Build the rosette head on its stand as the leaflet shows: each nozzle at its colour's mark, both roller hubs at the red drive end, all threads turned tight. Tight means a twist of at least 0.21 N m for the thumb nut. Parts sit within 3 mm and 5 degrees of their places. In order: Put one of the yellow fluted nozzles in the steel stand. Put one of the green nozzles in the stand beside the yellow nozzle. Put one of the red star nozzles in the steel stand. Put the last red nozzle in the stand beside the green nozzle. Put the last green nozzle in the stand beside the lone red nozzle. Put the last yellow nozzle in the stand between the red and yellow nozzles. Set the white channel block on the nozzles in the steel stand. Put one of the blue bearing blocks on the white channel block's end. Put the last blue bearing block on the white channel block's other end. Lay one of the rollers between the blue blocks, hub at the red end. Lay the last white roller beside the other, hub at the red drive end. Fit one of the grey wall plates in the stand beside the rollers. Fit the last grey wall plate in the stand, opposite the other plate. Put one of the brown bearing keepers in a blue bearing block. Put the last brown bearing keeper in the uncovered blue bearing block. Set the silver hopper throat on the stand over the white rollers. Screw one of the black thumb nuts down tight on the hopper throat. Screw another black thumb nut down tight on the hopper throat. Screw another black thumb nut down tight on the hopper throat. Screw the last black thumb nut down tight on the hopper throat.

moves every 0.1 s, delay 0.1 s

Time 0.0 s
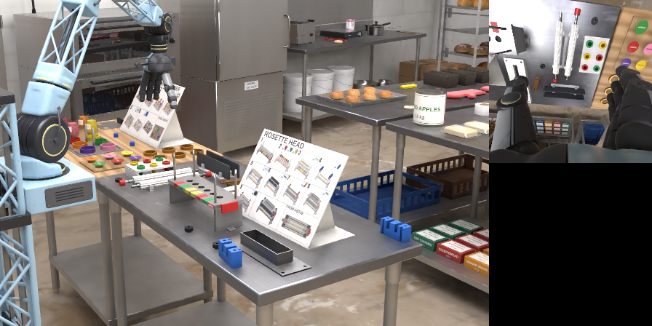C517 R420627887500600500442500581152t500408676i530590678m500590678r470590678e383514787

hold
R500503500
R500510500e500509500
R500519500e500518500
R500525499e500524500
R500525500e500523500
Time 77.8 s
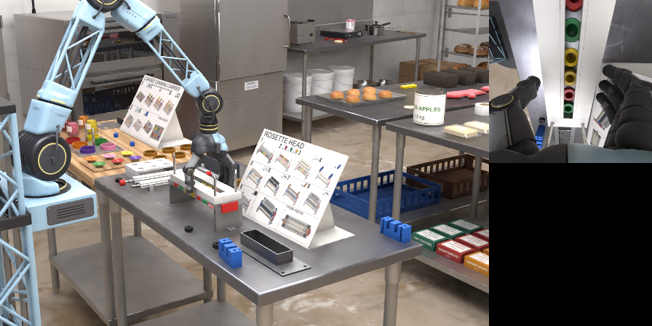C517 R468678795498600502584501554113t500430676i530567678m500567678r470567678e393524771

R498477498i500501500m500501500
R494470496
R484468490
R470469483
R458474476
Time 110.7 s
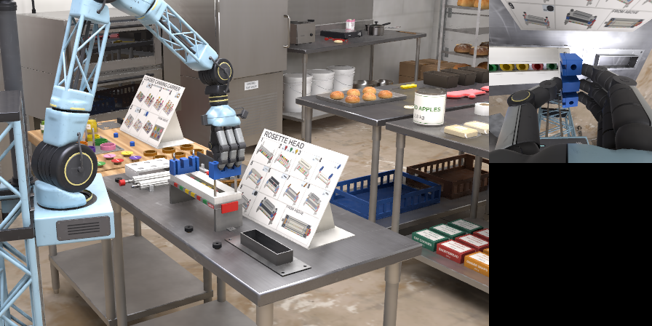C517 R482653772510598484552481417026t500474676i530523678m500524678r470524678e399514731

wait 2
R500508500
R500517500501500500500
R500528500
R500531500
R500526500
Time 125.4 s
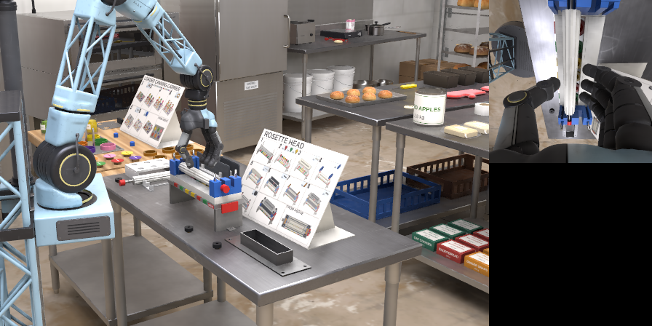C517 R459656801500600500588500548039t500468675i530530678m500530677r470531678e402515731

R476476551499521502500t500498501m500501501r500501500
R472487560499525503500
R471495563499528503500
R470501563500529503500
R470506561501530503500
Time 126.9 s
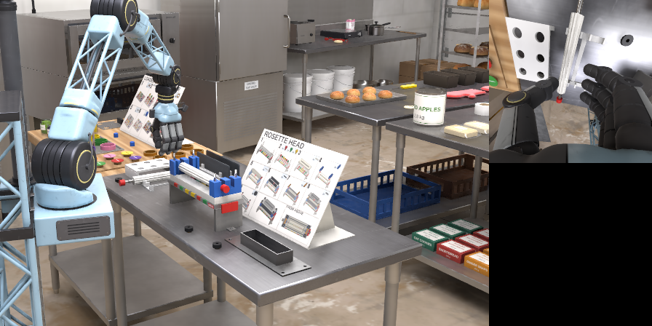C517 R420676884492599509557512419042t500466676i530531678m500531678r470532678e399541786

R496537509503512500500
R500522502502506500500
hold
hold
hold
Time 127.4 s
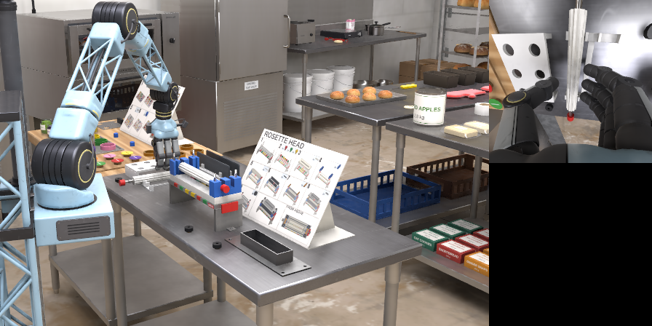C517 R420686887493599512548514413042t500466676i530531678m500531678r470532678e399546791

R500500499
R500501499
R500508499500501499500
R500515499
R500524499500500500500
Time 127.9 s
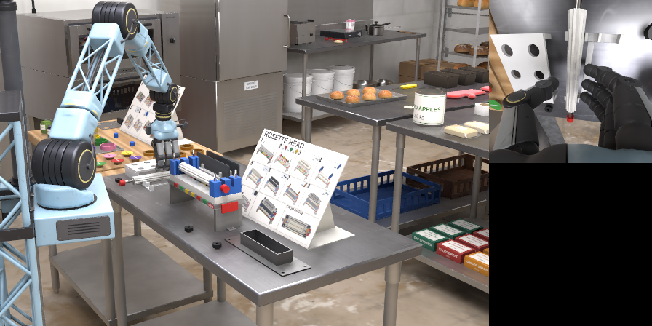C517 R419689887494599512547514413042t500466676i530531678m500531678r470532678e399547792

R501527500
R501523499
R499515500
hold
R500502499
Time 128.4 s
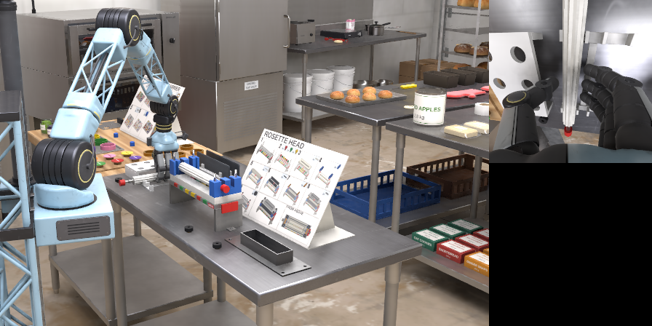C517 R419699887493599512548514413042t500466676i530531678m500531678r470532678e400551796

hold
hold
hold
R500499500t500504500i500497500m500496500r500497500
Rt500508500i500494500m500492500r500493500
Rt500511500i500490500m500489500r500490500
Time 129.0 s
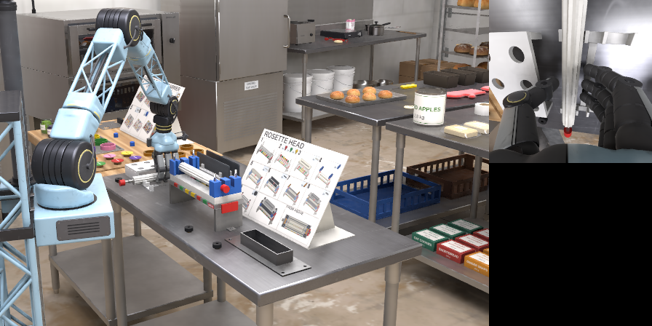C517 R420699887493599512548514413036t500469676i530529678m500528678r470529678e400551796

Rt500511500i500489500m500494500r500489500
Rt500506500i500496500m500499500r500495500
Rt500505498i500499499m500496498r500498499
Rt500516494i500494498m500490497r500493497
Rt500525489i500488496m500485495r500487495
Rt500527488i500486495m500484495r500486495
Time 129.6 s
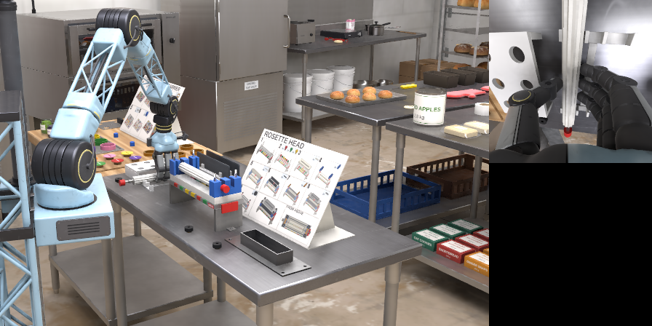C517 R420699887493599512548514413026t500475676i530524678m500524678r470524678e400551796

Rt500527488i500485495m500483495r500485495
R500496500
R500491500
R500483500m500483494
R500477499
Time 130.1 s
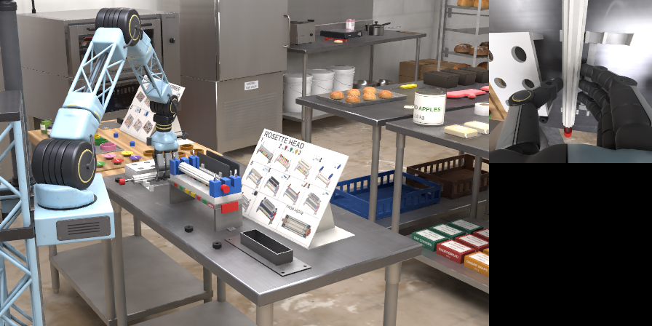C517 R419696887493599512548514413025t500475676i530524678m500524679r470524678e400550795

R503466495
R506455490
R512445481
R517442471
R523445462500499500500
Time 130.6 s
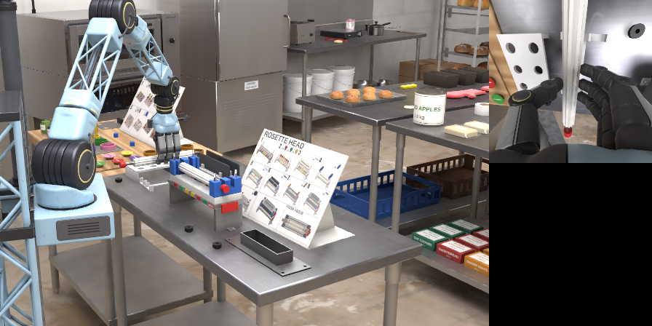C517 R423674880493599513548514413025t500475676i530524678m500524678r470524678e398538782

R526450456500496500500
R528456452500489501500
R530462451501480502500
R531467450501473503500
R531471451502469503500
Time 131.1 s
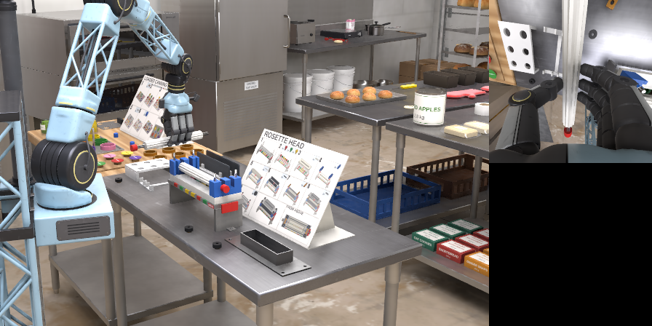C517 R437653857489599513567517428025t500475676i530524678m500524678r470524678e402524759

R530475452502466503500
R530478453501465504500
R530481452500465504500
R530484453500464505500
R531488452500464505500
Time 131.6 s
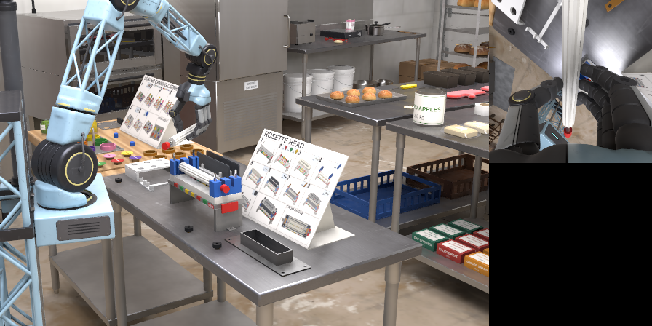C517 R451643833478597506595523478025t500475676i530524678m500524678r470524678e408520744

R531493452499464505500
R531500451499466504500
R530509452498467504500
R527521458498470504500
R521533469498474503500
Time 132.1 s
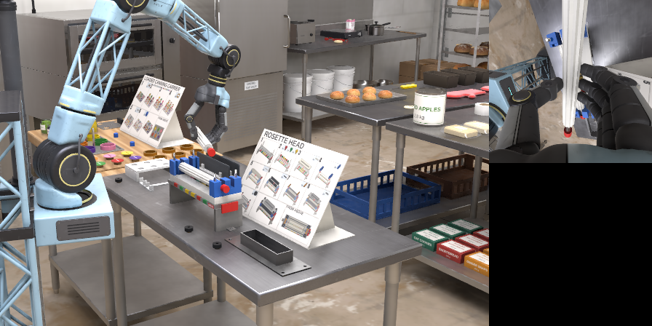C517 R465645809472595490590530532025t500475676i530524678m500524678r470524678e417522740

R513536481498480502500
R505530491498486501500
R501519497499492501500
R500508499
hold
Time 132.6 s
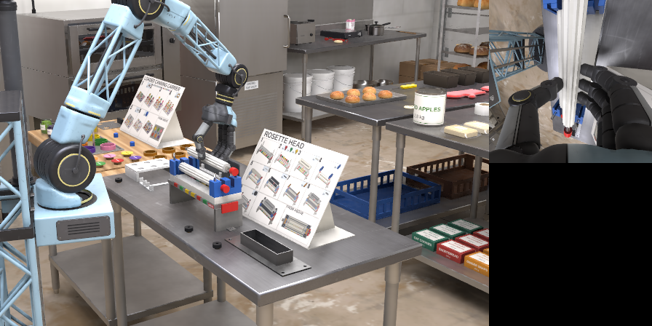C517 R468658803472594482580533551025t500475676i530524678m500524678r470524678e424526744

hold
hold
hold
R500500500
R500501501499500499500
R500503501
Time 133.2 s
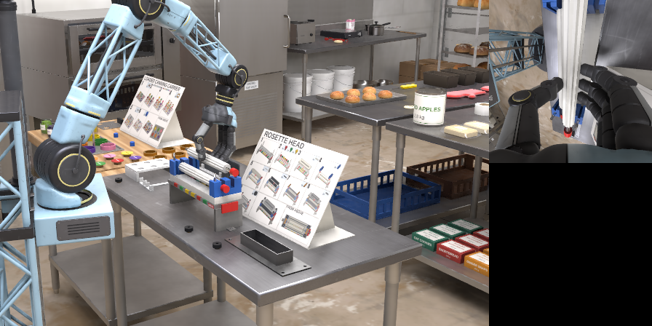C517 R468658803473595482580533550025t500475676i530524678m500524678r470524678e424526744

R499504501
R499505499
R500505499
R500505499
R500505500
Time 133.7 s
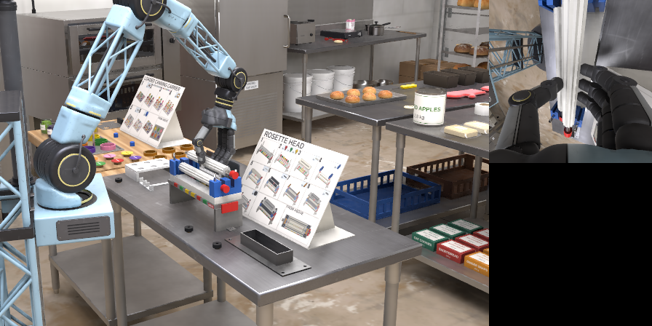C517 R468661803473595482580533550025t500475676i530524678m500524678r470524678e425527745

R499505499
R500504500
R502503501
R502502501t500525489r500484494
R500501499
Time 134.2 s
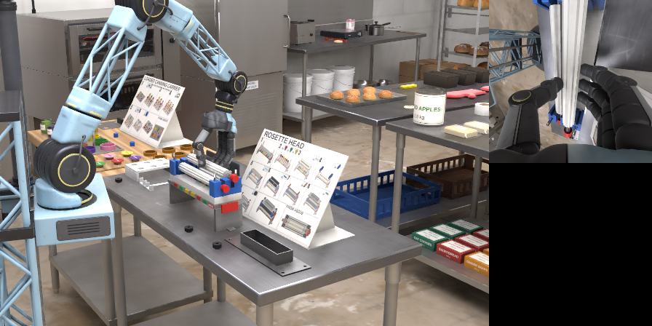C517 R468663804473595482580533550025t500475676i530524678m500524678r470524678e426528746

R498500499
R500500500
R501501501
R500501500
R499501499
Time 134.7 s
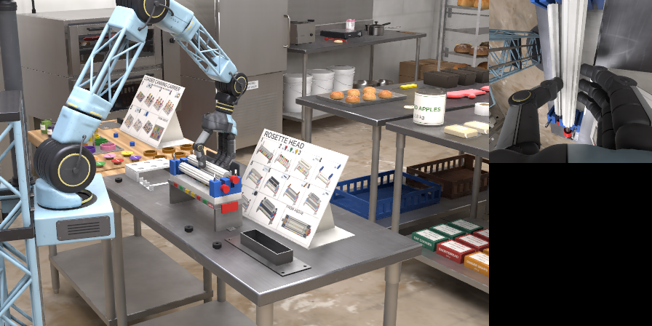C517 R468664804473595482580533550025t500475676i530524678m500524678r470524678e427528747

R499502499
R501502500
hold
hold
hold
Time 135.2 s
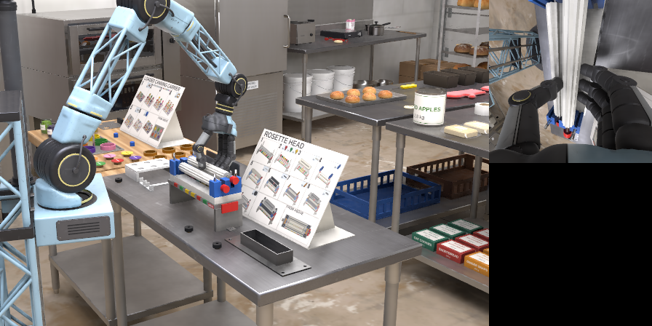C517 R468665803473595482580533550025t500475676i530524678m500524678r470524678e427528747

R500500500499500503500
R501500500496500507500
R502502501493500511500
R503503502491500513500
R502504502491500514500
R503505501491500514500
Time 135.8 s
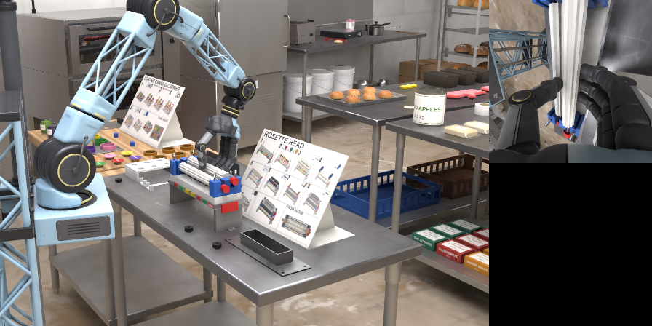C517 R469666804459587473574549547025t500475676i530524678m500524678r470524678e437537753

R502506501490500515500
R502506501490500514500
R502507501492500511500
R501508500495500507500t500519493i500488496m500487496r500489497
R500506500498500504500t500507498i500496499m500496499r500496499
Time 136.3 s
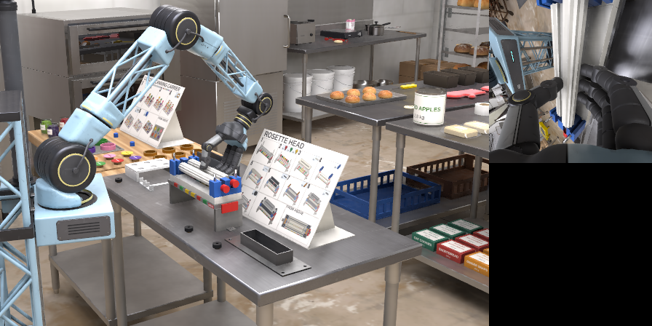C517 R469669804441571462561570538025t500475676i530524678m500524678r470524678e449551761

Rt500499500i500501500m500501500r500501500
hold
Rt500499500i500501500
Rm500500499r500500499
Rt500497500i500503500m500502500r500502500
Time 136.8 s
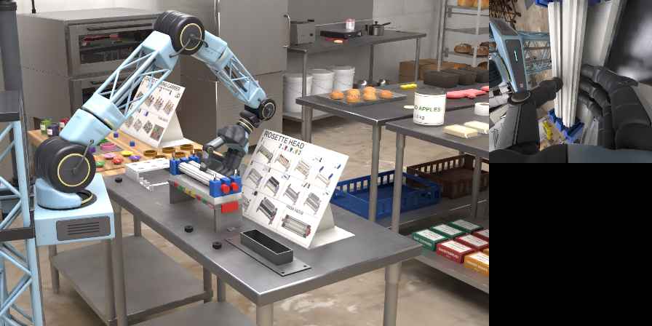C517 R469670804440569461559572537029t500473676i530526678m500526679r470526678e450552762

Rt500495500i500505500m500505500r500505500
Rt500495500m500505500
Rt500497500i500505500r500503500
R501499500r500503500
R506494504i500504500m500503500
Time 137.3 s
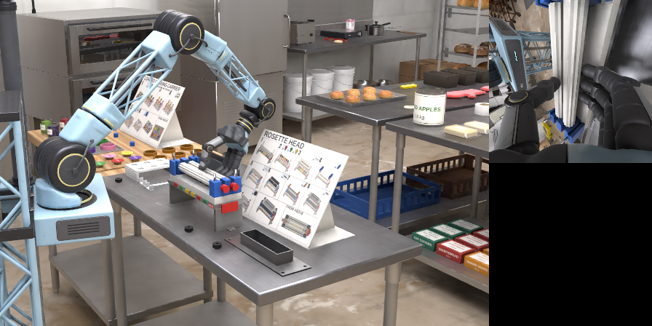C517 R469670804440570461559572537037t500468676i530529678m500529678r470529678e450551762

R512488508t500503500i500499500m500499500r500498500
R514484512t500506500i500493500m500495500r500493500
R511485515500500499500i500489500r500490500
R505489526502500497500t500506500i500495500m500495500r500495500
R499494539503500495500t500505500i500495500m500495500r500495500
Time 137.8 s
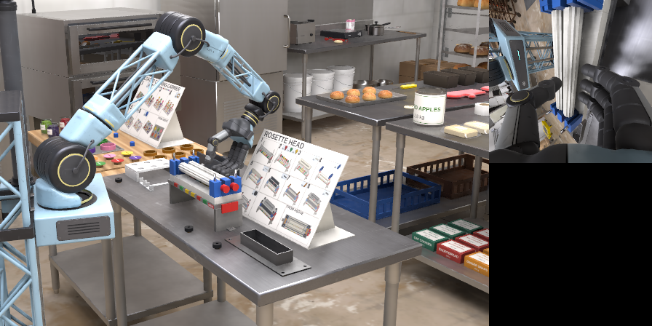C517 R474664810441570461560571537030t500473676i530524678m500526678r470524678e450553764

R494496553505500492500m500495500
R492498562507500489500t500503499m500498500
R490498566509500487500t500508497i500495499m500496499r500495499
R489499567510500486500t500501500i500499500m500498500r500499500
R489499568510500485500t500499501
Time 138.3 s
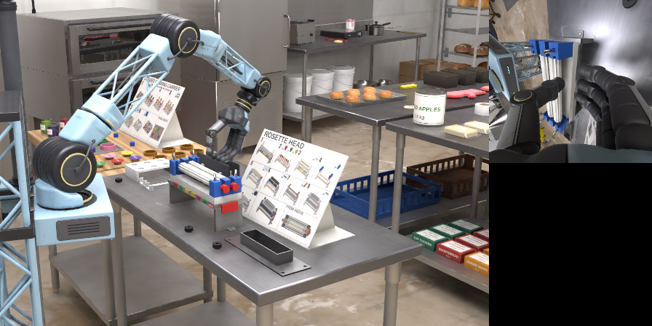C517 R472663838453583469570556544018t500480675i530520678m500521678r470519678e443556775

R489500568511500485500r500502500
R489501567512500484500
R489503567512500484500t500499500r500501500
R488504566512501483500
R488506567511501484500
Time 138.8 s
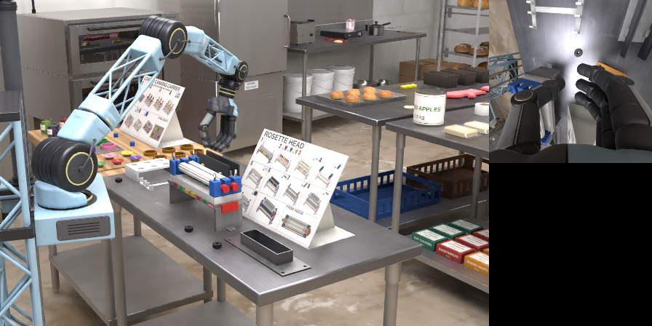C517 R467663873477596484581528552019t500478676i530520678m500520678r470521678e432559788

R488507566511500484500
R489510567511500484500
R488515566511500485500
R489519563510500486500
R491526554509500488500
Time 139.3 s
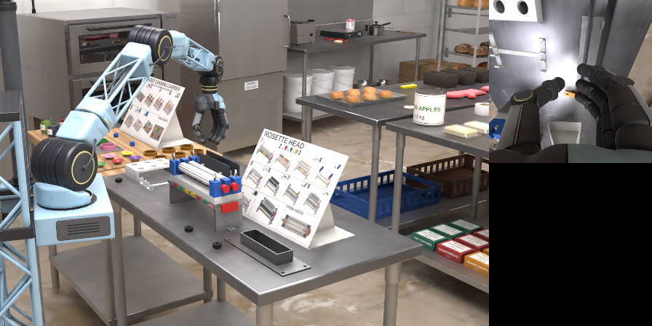C517 R463669906502600500585498553019t500477676i530520678m500520678r470521678e420570803

R493530543507500490500
R496528526505500493500
R499522512504500495500
R501512502
hold
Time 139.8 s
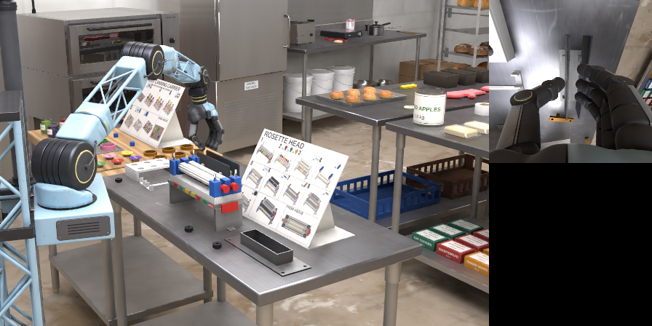C517 R461681922514599508583483552019t500477676i530520678m500520678r470521678e415579811

hold
R500505500
R500512499
R500518499
R500519499
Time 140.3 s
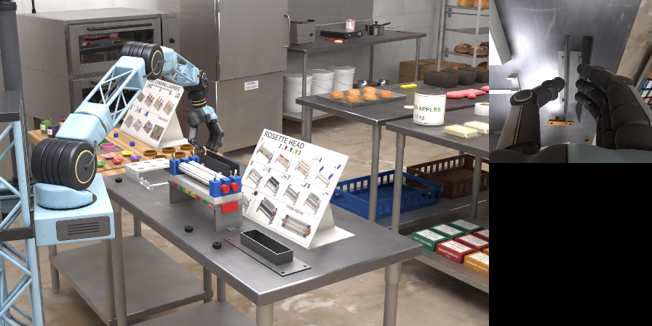C517 R460685922515598509583483552019t500477676i530520678m500520678r470521678e415580812

R500515500
R500510500
R500504500
R500501499
hold
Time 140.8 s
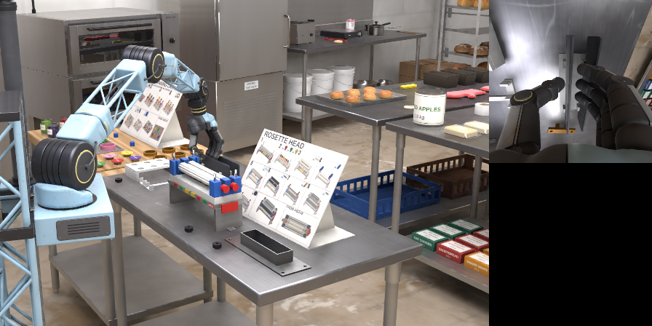C517 R460690922515598509583483552019t500477676i530520678m500520678r470521678e415582812

hold
Rt500504500i500497500m500496500r500497500
Rt500505500i500495500m500495500r500496500
Rt500505500m500495500r500496500
Rt500505500i500495500m500495500r500496500
Rt500505500i500495500m500495500r500496500
Rt500505500i500495500m500495500r500496500
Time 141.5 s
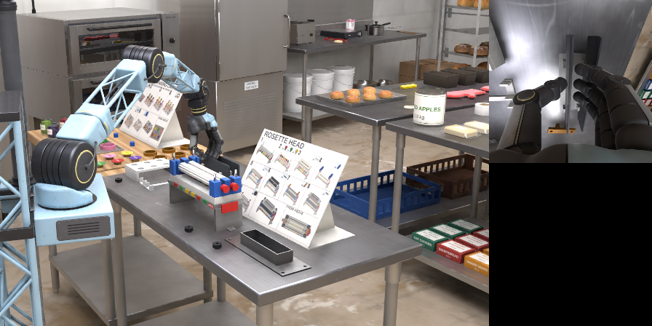C517 R460690922515598509583483552008t500483676i530515678m500514678r470516678e415582812

Rt500505500i500495500m500495500r500495500
Rt500501500i500495500m500499500r500495500
Rt500500499i500500499r500495500
Rt500506497i500497498m500496498r500498499
Rt500517493i500493497m500491496r500495497
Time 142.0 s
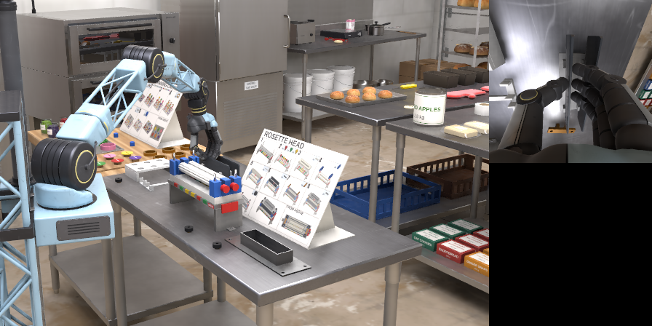C517 R460690922515598509583483552004t500484676i530511678m500512679r470511678e415582812

Rt500525488i500487495m500486494r500490495
R500494500t500527486i500486494m500485494r500488494
R500484500
R500469495r500487494
R499456486t500525487
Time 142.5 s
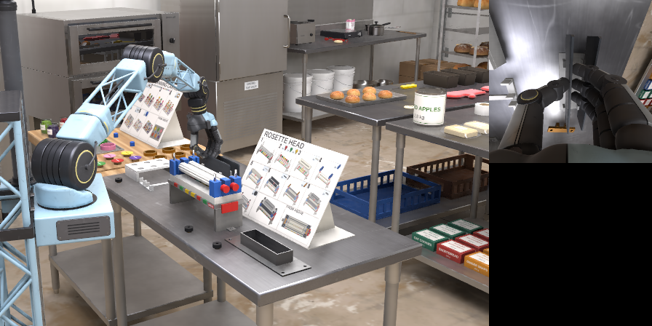C517 R460687922515598509583483552000t500487675i530510678m500510678r470511677e415579811

R498450474e502455472
R497452461
R497457453
R496461447
R495464444
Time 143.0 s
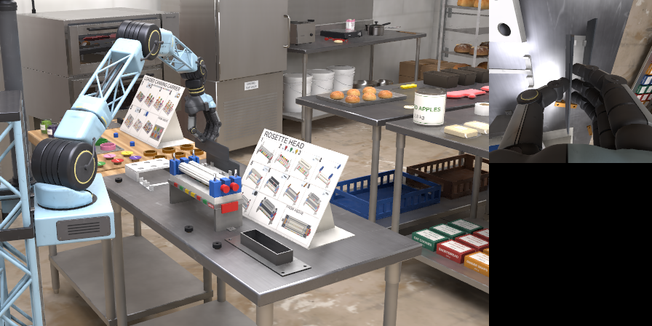C517 R459665906515598510583482552000t500487675i530510678m500510678r470511677e413553793

R497466440
R496467438
R496469435
R495470433
R496472431
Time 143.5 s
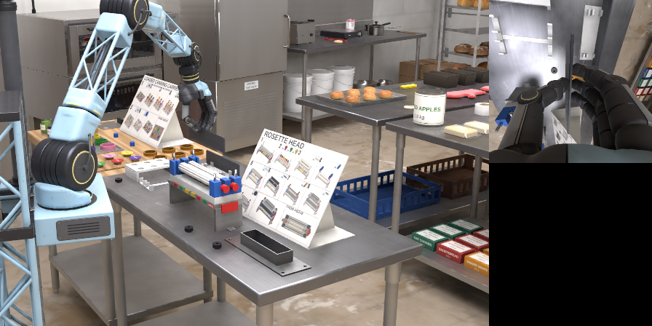C517 R456648875515598511583481552000t500487675i530510678m500510678r470511677e407530767

R495474431
R495477430
R495479429
R496483428
R496487428
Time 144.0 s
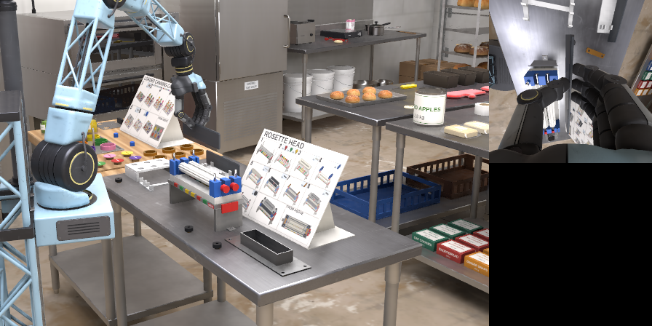C517 R453637841515598511583481552000t500487675i530510678m500510678r470511677e395515738

R495497429
R495506431
R496520443
R497530459
R499533478
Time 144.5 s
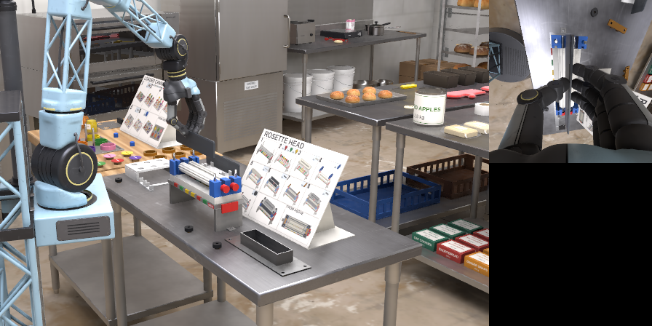C517 R450638810515598511583482552000t500487675i530510678m500510678r470511677e385511721

R500527490499499500500
R500515496
hold
hold
Rm500484493
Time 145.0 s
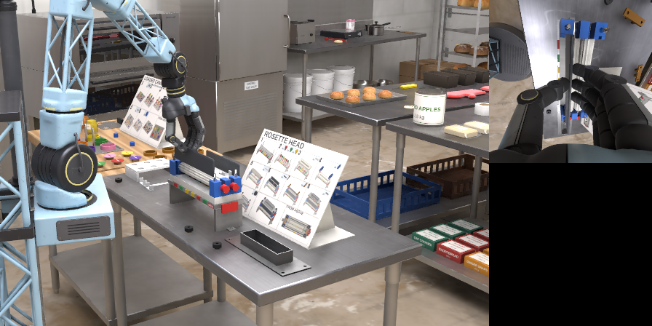C517 R450649804515598510583482553000t500487675i530510678m500510678r470511677e386511722

hold
R500501500
R500503500500501499500
R500505500500502499500
R499505499
R499505499
R500505500
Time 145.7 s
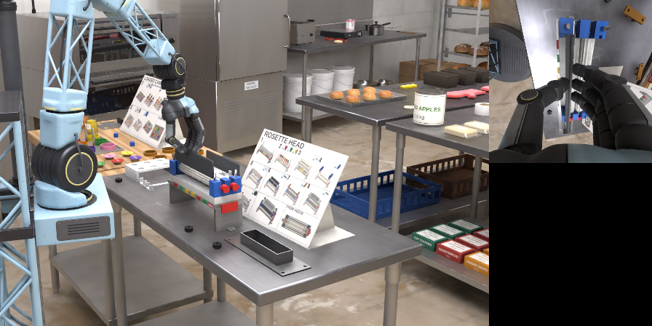C517 R450651804516598510584482551000t500487675i530510678m500510678r470511677e387511723

R500506500
R500506500
R500504499
hold
hold
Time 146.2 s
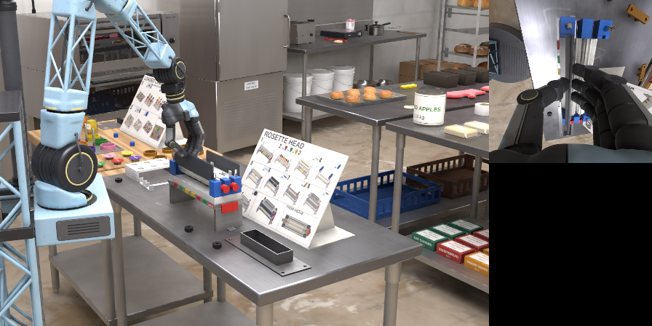C517 R450653804516598510584482552000t500487675i530510678m500510678r470511677e388511724

R500500500
R500506500500500499500
R499512500500500498500
R499519500
R499522500
